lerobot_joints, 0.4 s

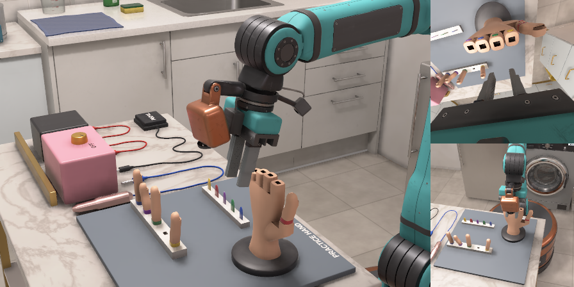R joints -14 -11 103 -2 75 9, 578 116 201, 24 1 -97, -9 100 -1, 31. Camera 965 978 674, -34 -85 -40, -93 38 -1
{"j1.pos": -13.6, "j2.pos": -11.5, "j3.pos": 103.3, "j4.pos": -2.5, "j5.pos": 74.6, "j6.pos": 8.5, "grip.pos": 28}

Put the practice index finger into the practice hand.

{"j1.pos": -4.9, "j2.pos": -5.1, "j3.pos": 102.8, "j4.pos": -0.5, "j5.pos": 71.5, "j6.pos": -0.5, "grip.pos": 28}
